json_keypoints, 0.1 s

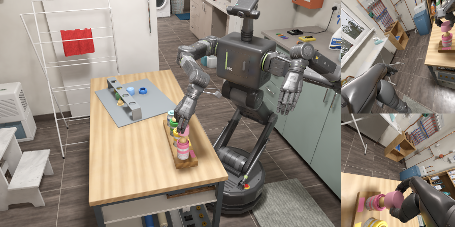R 638 97 205, 8 -22 -97, 94 35 0, 44, tips 16 17 124, 23 76 125, 6 75 125, -10 43 56, -22 42 51. L 350 396 316, 0 0 -100, -97 -25 0, 96, tips 15 12 123, 21 -106 124, 4 -106 125, -13 -107 122, -28 -104 102. Base. Camera 1399 759 950, -60 -58 -55, -69 72 -2
{"right": {"points": [629.3, 122.5, 321.9, 608.4, 85.5, 205.2, 668.4, 107.7, 205.0], "thumb": [15.8, 16.7, 124.3], "index": [22.7, 76.0, 125.3], "middle": [5.7, 75.4, 125.2], "ring": [-10.3, 43.2, 55.6], "little": [-21.9, 41.6, 50.8]}, "left": {"points": [350.1, 396.7, 436.5, 294.1, 382.3, 316.4, 406.6, 410.7, 316.6], "thumb": [15.1, 12.0, 123.1], "index": [21.1, -105.7, 124.2], "middle": [4.0, -106.2, 125.3], "ring": [-12.5, -106.9, 121.5], "little": [-28.1, -104.4, 102.2]}, "base": [0.0, 0.0, 0.000]}

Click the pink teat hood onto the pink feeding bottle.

{"right": {"points": [629.3, 122.3, 317.7, 615.3, 87.8, 201.0, 661.4, 104.9, 200.8], "thumb": [20.0, 65.9, 104.3], "index": [20.4, 47.7, 117.2], "middle": [5.2, 50.6, 116.1], "ring": [-10.5, 43.5, 55.3], "little": [-21.3, 41.1, 51.4]}, "left": {"points": [350.0, 396.6, 436.5, 294.0, 382.3, 316.4, 406.4, 410.7, 316.6]}, "base": [0.1, 0.2, 0.000]}
